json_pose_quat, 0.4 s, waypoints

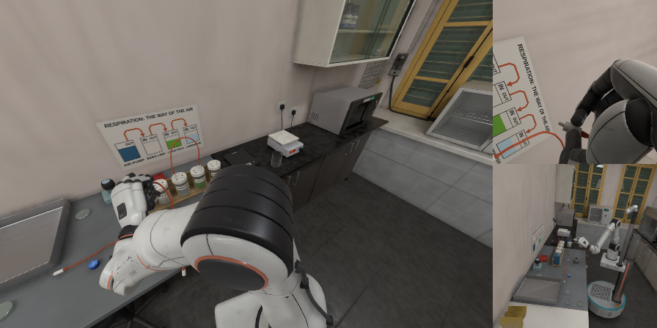R 549 329 289, 88 -39 -29, 44 41 80, 0, tips 25 51 154, 26 78 156, 9 64 89, -14 61 79, -31 59 72. Base. Camera 23 131 719, 75 -25 -61, -31 -95 0
{"arm": {"position": [0.549, 0.329, 0.289], "rotation": [0.572, 0.517, 0.614, 0.167], "gripper": 0.000, "thumb": [0.025, 0.051, 0.154], "index": [0.026, 0.078, 0.156], "middle": [0.009, 0.064, 0.089], "ring": [-0.014, 0.061, 0.079], "little": [-0.031, 0.059, 0.072]}, "base": [0.000, 0.000, 0.000]}

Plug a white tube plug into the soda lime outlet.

{"arm": {"position": [0.591, 0.278, 0.312], "rotation": [0.640, 0.467, 0.609, 0.043], "thumb": [0.028, 0.073, 0.143], "index": [0.030, 0.059, 0.145], "middle": [0.009, 0.063, 0.089], "ring": [-0.015, 0.061, 0.079], "little": [-0.030, 0.059, 0.073]}}
